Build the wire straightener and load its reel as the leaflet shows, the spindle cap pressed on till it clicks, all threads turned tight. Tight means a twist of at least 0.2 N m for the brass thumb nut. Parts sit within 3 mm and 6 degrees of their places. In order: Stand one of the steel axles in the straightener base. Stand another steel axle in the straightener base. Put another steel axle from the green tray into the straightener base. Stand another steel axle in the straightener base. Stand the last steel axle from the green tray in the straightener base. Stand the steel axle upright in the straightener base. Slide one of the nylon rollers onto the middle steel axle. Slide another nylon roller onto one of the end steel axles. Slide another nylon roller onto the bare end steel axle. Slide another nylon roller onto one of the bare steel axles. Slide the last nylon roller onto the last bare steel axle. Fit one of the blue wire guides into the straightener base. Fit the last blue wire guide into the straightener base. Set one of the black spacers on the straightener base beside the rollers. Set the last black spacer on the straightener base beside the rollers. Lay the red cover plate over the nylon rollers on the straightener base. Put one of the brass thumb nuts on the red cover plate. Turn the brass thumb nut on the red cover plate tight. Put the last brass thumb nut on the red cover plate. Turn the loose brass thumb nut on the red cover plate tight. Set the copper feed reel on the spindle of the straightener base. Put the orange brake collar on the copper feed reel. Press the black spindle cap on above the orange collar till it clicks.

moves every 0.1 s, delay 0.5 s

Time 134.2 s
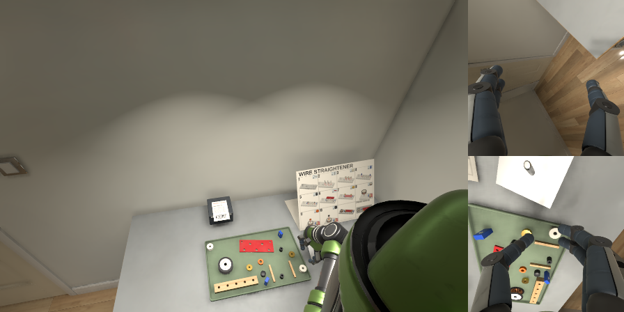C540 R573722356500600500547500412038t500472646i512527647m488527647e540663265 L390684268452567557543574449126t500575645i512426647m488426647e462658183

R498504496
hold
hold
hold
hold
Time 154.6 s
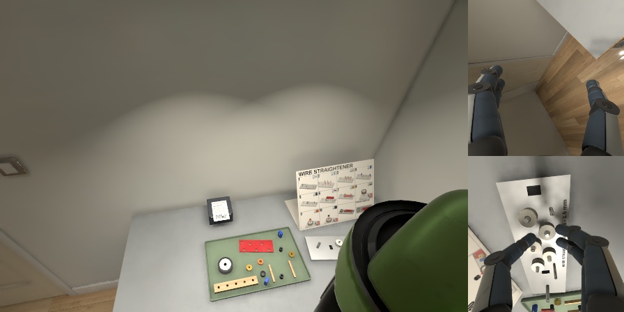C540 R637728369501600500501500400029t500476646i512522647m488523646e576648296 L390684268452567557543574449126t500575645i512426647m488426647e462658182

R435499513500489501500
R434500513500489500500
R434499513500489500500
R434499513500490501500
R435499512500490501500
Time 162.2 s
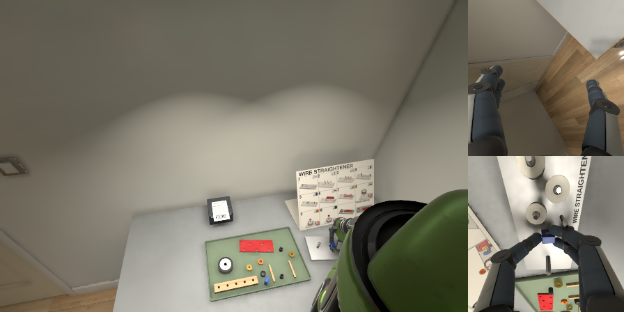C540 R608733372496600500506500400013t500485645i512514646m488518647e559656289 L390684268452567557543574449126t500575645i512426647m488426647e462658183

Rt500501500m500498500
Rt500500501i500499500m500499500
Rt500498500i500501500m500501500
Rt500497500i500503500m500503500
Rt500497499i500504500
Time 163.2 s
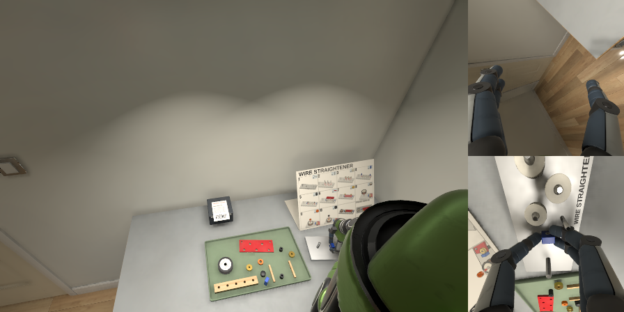C540 R608734372496600500506500400016t500484646i512514646m488519647e559656289 L390684268452567557543574449126t500575645i512426647m488426647e462658182

R494470496500495500500t500497500i500504500m500502500
R488461494500489500500
R479462489500482499500
R471470485500475499500
R466481483500470499500
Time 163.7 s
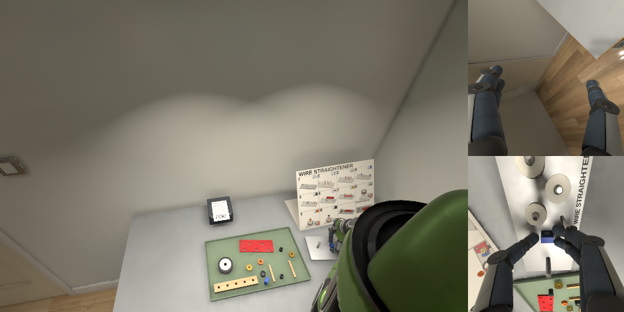C540 R608733372496600500506500400022t500480646i512518647m488519647e559656289 L390684268452567557543574449126t500575645i512426647m488426647e462658182

R464490482500467500500
R463496482500467500500
R463499482501467500500
R463500481501467500500
R463499481501466500500
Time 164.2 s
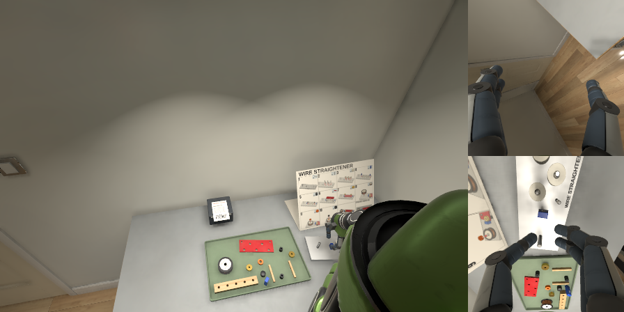C540 R599719368498600499532500405027t500477646i512522647m488521647e554659283 L390684268452567557543574449126t500575645i512426647m488426647e462658183

R463500481500466500500
R463500482501466500500
R465502483501469500500
R469505484501472500500
R477506487500479500500
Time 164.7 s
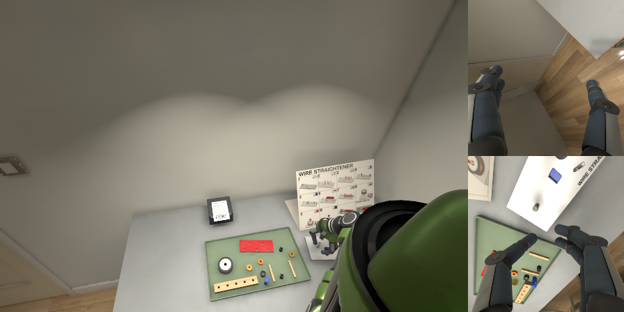C540 R584718360499600499572500431027t500477646i512522647m488521647e549661277 L390684268452567557543574449126t500575645i512426647m488426647e462658182

R486504492
hold
hold
hold
hold
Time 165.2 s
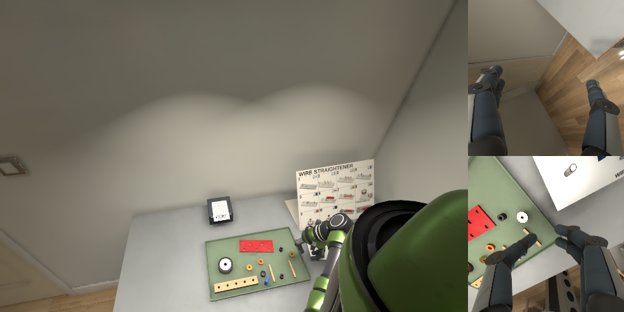C540 R571719355500600501594500465027t500477646i512522647m488521647e545662274 L390684268452567557543574449126t500575645i512426647m488426647e462658183

R500500499 L500499499
R500501499500499500500e500496501 L500496499e500496500
Re501491501 L500491499e500491500
Re501485501 L500485499e500485500
Re501481501 L500481499e500481500
Re501478501 L500478499e500478500
Re501476502 L500477499e500476500
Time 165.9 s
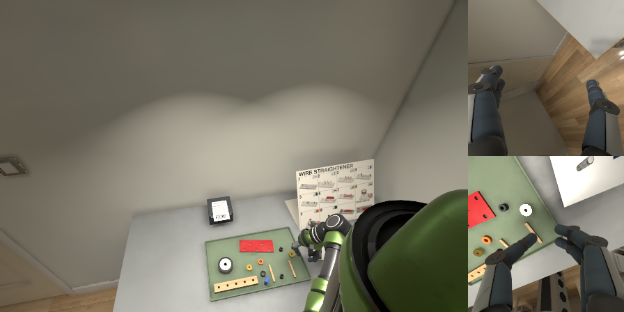C540 R569720353500600500596500471027t500477646i512522647m488521647e544662273 L390684268452567557543574449126t500575645i512426647m488426647e462658183

R500499499e501475502 L500476499e500475500
Re501476503 L500477499e500476500
Re501479503 L500479498e500479500
R500499499e501483502 L500483498e501483500
R500498499e501488501 L500488498e500488500
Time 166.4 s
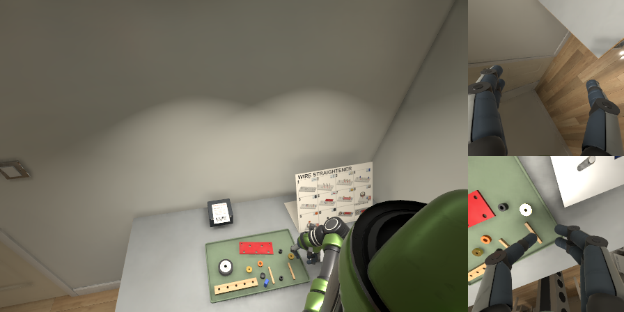C540 R569727353500600500596500472027t500477646i512522647m488521647e544661274 L390684268452567557543574449126t500575645i512426647m488426647e462657183

Re500493501 L500493499e500493500
hold
hold
hold
hold
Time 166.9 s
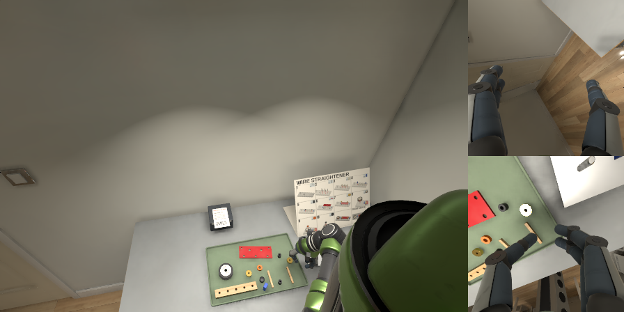C540 R569736353500600500596500472027t500477646i512522647m488521647e545661275 L390684268452567557543574449126t500575645i512426647m488426647e462657182

R499499499
R498500499 B500499500
R497500498 B499498500
R496500498 B499496500
R495499498 B498495500
R494499498 B498495500
R493499498 B498494500
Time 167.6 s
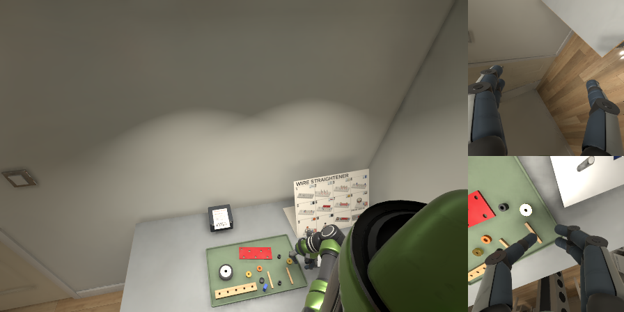C540 R569736354500600500596500472027t500477646i512522647m488521647e545662275 L390684268452567557543574449126t500575645i512426647m488426647e462658182

R492499497 B498493500
R490499497 B497492500
R489499497 B496492500
R488499497 B496491500
R487499497 B496490500
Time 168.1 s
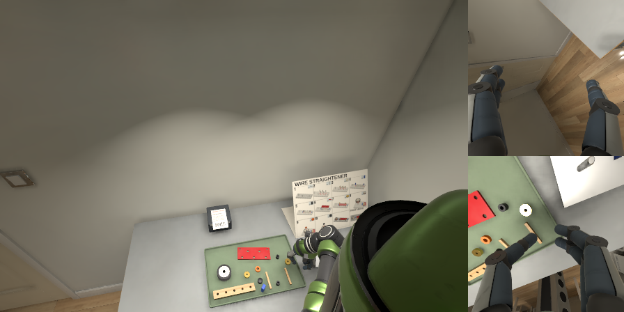C540 R567737353500600500596500472027t500477646i512522647m488521647e544662274 L390684268452567557543574449126t500575645i512426647m488426647e462658182

R486499497 B496488500
R485500497 B496488500
R484500496 B496487500
R483500496 B495487500
R481499496 B495486500
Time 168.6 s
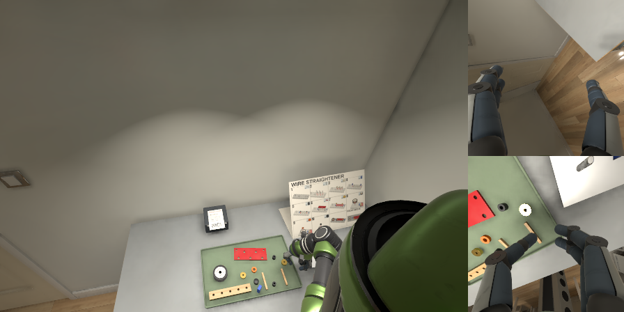C540 R562736352500600500596500472027t500477646i512522647m488521647e543662271 L390684268452567557543574449126t500575645i512426647m488426647e463658183

R481499495 B495486500
R480499494 B495485500
R480499495 B494485500
R480499496 B494485500
R480500495 B494484500
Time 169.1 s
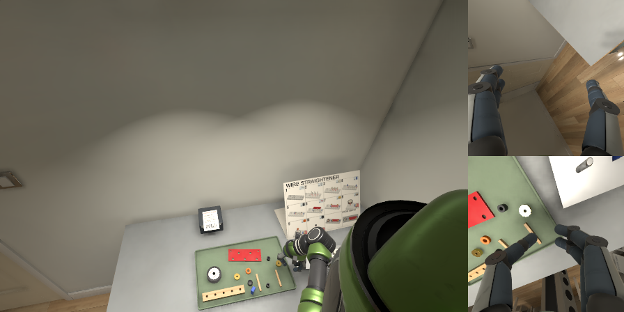C540 R556737351500600500596500472027t500477646i512522647m488521647e540663268 L390684268452567557543574449126t500575645i512426647m488426647e462658182

R479500495 B494483500
R479500495 B494483500
R478499495 B494484500
R478499495 B494484500
R477499495 B494483500
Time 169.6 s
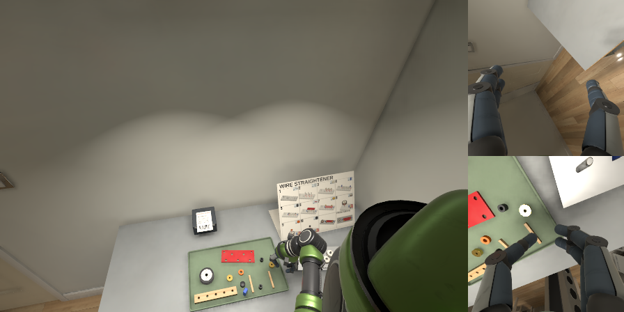C540 R548736350500600500596500472027t500477646i512522647m488521647e538663265 L390684268452567557543574449126t500575645i512426647m488426647e462658182

R477499495 B494483501
R478500495 B494483501
R478500495 B494483500
R478499495 B494483500
R479499495 B494484500
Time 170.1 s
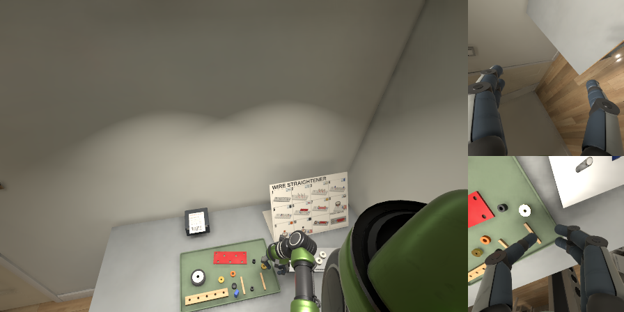C540 R538736348500600500596500472027t500477646i512522647m488521647e538663260 L390684268452567557543574449126t500575645i512426647m488426647e463658183

R479499495 B494484500
R479500495 B494484500
R479499495 B494485500
R481499496 B495485500
R481499495 B495486500
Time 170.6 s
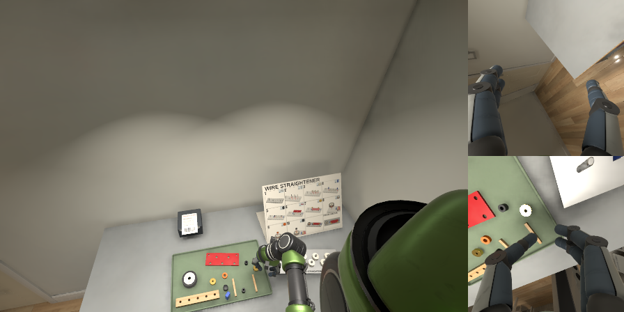C540 R528736346500600500596500472027t500477646i512522647m488521647e537663257 L390684268452567557543574449126t500575645i512426647m488426647e462658182

R481500496 B495486500
R482500496 B495487500
R483499496 B495487500
R484499496 B496488500
R485499496 B496489500
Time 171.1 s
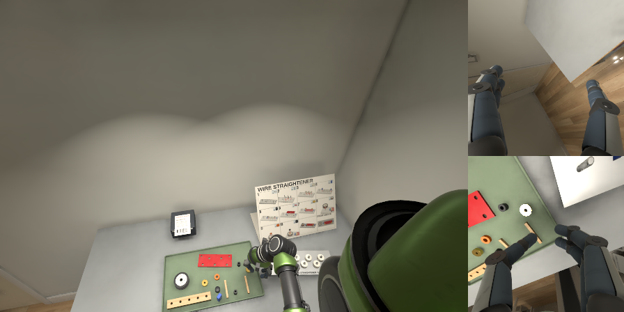C540 R520736345500600500596500472027t500477646i512522647m488521647e538663255 L390684268452567557543574449126t500575645i512426647m488426647e462658183

R486500497 B496489500
R487500497 L499500499 B496490500
R488500497 B497491500
R489499497 B497492500
R490499497 B497493500
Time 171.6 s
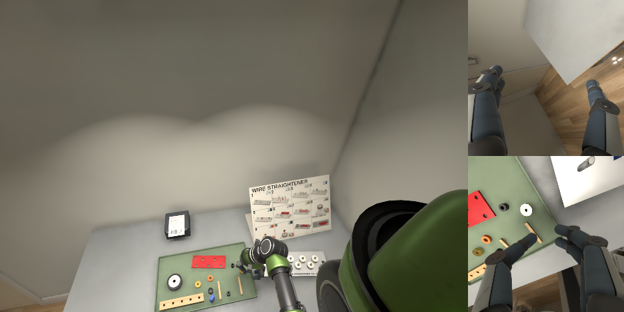C540 R513736343500600500596500472027t500477646i512522647m488521647e538663254 L390684268452567557543574449126t500575645i512426647m488426647e462658183

R491499497 B498494500
R493500497 B498495500
R493500498 B499495500
R495500499 B499496500
R497499499
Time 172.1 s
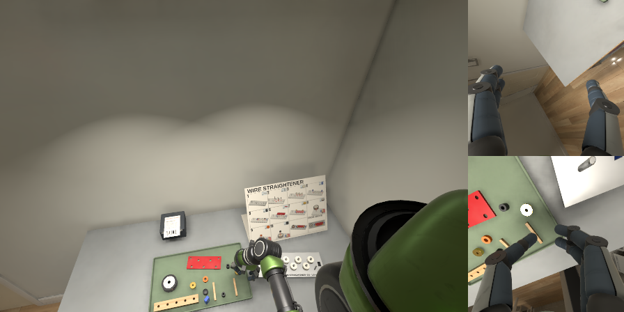C540 R508736342500600500596500472027t500477646i512522647m488521647e539663254 L390684268452567557543574449126t500575645i512426647m488426647e462658183

R498499499 B499499500
hold
hold
hold
hold
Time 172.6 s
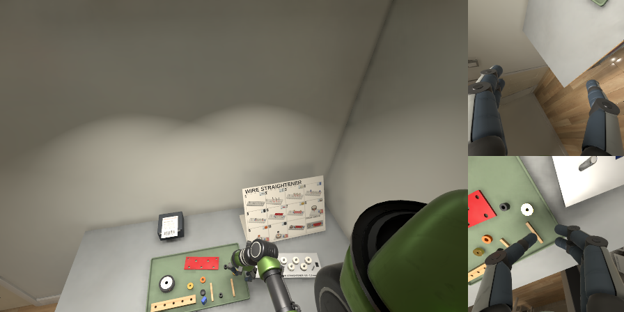C540 R505737342500600500596500472027t500477646i512522647m488521647e539663254 L390684268452567557543574449126t500575645i512426647m488426647e462658183

R499500499500499500500
R492501496500492500500
R483502491500484500500
R474503487500476500500
R469504484500471500500
R466505483500469500500
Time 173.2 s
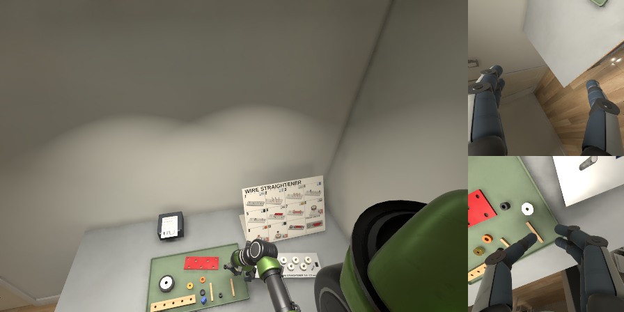C540 R505736342500600500596500472027t500477646i512522647m488521647e540663254 L390684268452567557543574449126t500575645i512426647m488426647e463658183

R465506482500468501500
R465505483500467501500
R465505483499467501500
R465505483499467500500
R464505482499467500500
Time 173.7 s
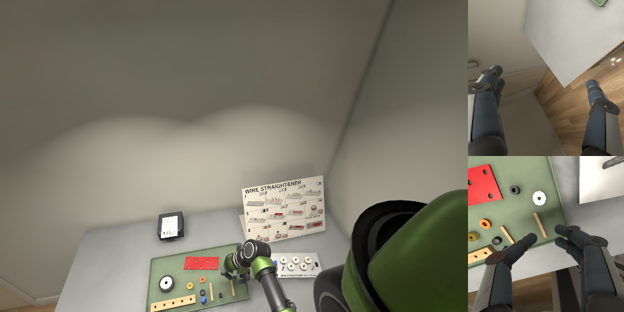C540 R496738338501600500600499500027t500477646i512522647m488521647e539663258 L390684268452567557543574449126t500575645i512426647m488426647e463658183

R464505482500467501500
R465505482500467501500
R469505484499471501500
R474504487499475500500
R483502491499484500500
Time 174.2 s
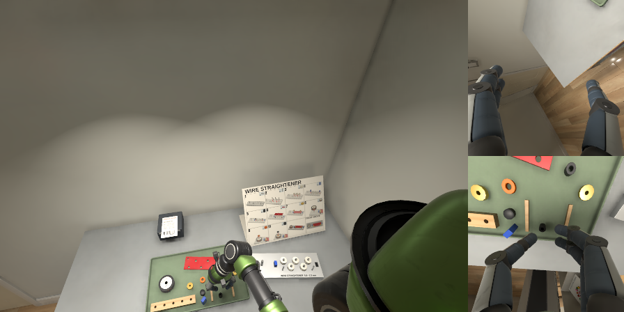C540 R483740331500600500591499541027t500477646i512522647m488521647e537663264 L390684268452567557543574449126t500575645i512426647m488426647e463658183

hold
hold
hold
hold
hold
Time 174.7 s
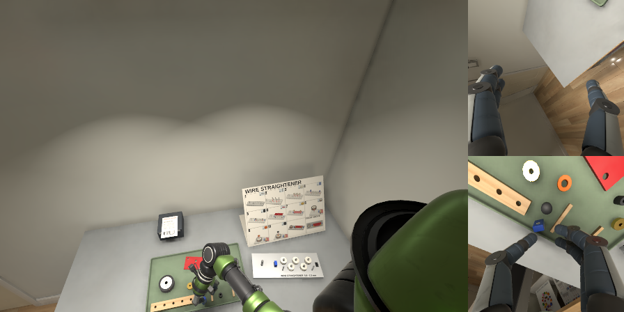C540 R468743324500600500562500578027t500477646i512522647m488521647e529662273 L390684268452567557544574449126t500575645i512426647m488426647e463658183

hold
hold
R501500500
hold
hold
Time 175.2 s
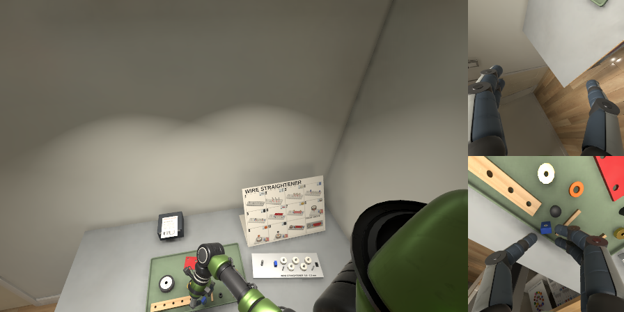C540 R467743324500600500559500581027t500477646i512522647m488521647e529662274 L390684268452567557544574449126t500575645i512426647m488426647e463658183

hold
R500503499500499500500
R500507499501498500500
R500512499
R500515499
R500515499
R500513499
R501508499
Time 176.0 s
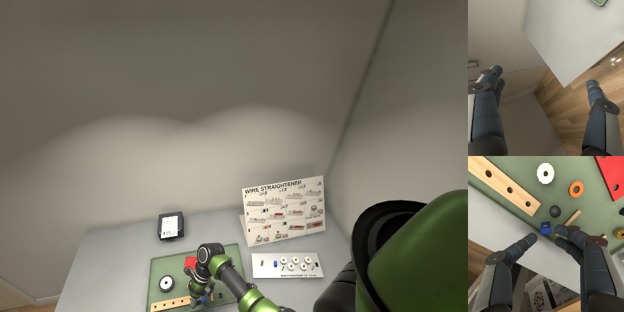C540 R467743324500600500558500581027t500477646i512522647m488521647e528662274 L390684268452567557543574449126t500575645i512426647m488426647e463658183

hold
hold
Rt500505500i500496500m500495500
Ri500495500m500494500
Rt500505500i500495500m500494500
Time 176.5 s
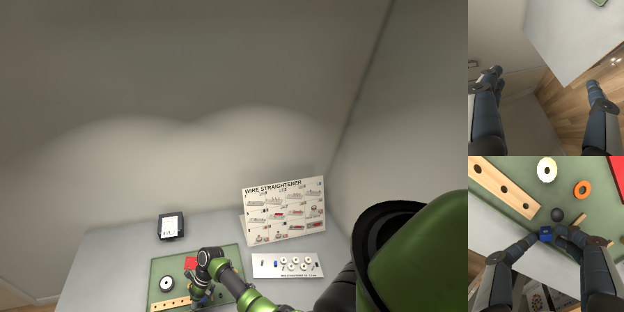C540 R467749324500600500557500582027t500477646i512522647m488521647e527661276 L390684268452567557543574449126t500575645i512426647m488426647e463658183

Rt500501500i500499500m500498500
Rt500505498i500497499m500496498
Rt500508497i500494498m500494497
Rt500509497i500493498m500493498
Ri500493498
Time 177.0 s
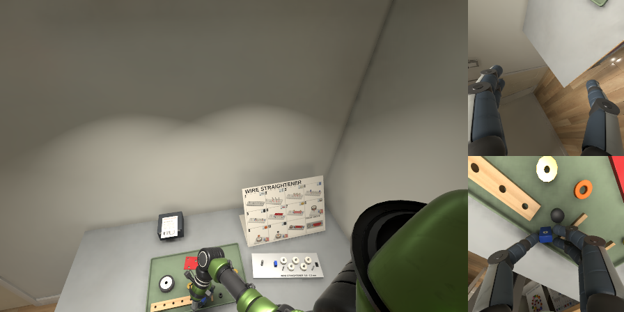C540 R467750324500600500557500582018t500482646i512518647m488516647e527661276 L390684268452567557543574449126t500575645i512426647m488426647e463658183

Rt500504499m500499500
Rt500502500i500493498m500501501
Ri500494498m500502501
Rt500502499i500495498
Rt500502499i500497499m500502500
